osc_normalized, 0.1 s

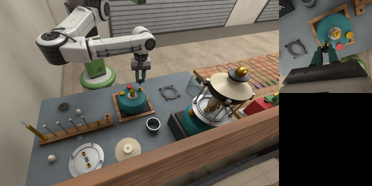R 684 50 161, 14 -7 -99, -43 -90 1, 22. Base. Camera 1107 -257 637, -54 39 -75, 55 83 4

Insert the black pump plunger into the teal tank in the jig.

[-0.001, -0.001, -0.006, 0.000, 0.000, 0.000, 0.62, 0.000, 0.000, 0.000]
